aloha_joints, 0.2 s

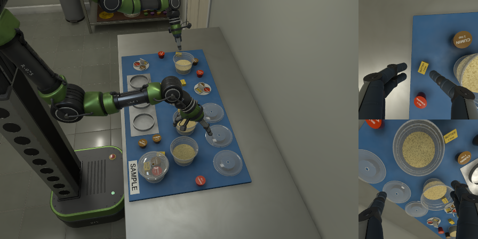R joints 2 8 92 -15 -60 -143, 602 -240 150, 11 13 -99, -85 53 -2, 126, tips 0 -75 146, 12 74 147, -12 74 147. L joints 22 36 42 30 -83 57, 660 408 94, 19 19 -96, -4 -98 -20, 45, tips 0 32 145, 12 -31 147, -12 -31 147. Torso joints 821. Base. Camera 425 -848 985, 12 61 -78, 98 -17 2
[0.378, 0.629, 0.736, 0.521, -1.457, 0.986, 0.36, 0.000, 0.032, 0.145, 0.012, -0.031, 0.147, -0.012, -0.031, 0.147, 0.028, 0.145, 1.599, -0.260, -1.050, -2.497, 1.00, 0.000, -0.075, 0.146, 0.012, 0.074, 0.147, -0.012, 0.074, 0.147, 0.821, 0.000, 0.000, 0.000]

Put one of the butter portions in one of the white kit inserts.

[0.374, 0.563, 0.834, 0.577, -1.286, 1.315, 0.36, 0.000, 0.031, 0.145, 0.012, -0.031, 0.147, -0.012, -0.031, 0.147, 0.028, 0.145, 1.599, -0.260, -1.050, -2.497, 1.00, 0.000, -0.075, 0.146, 0.012, 0.074, 0.147, -0.012, 0.074, 0.147, 0.821, 0.000, 0.000, 0.000]
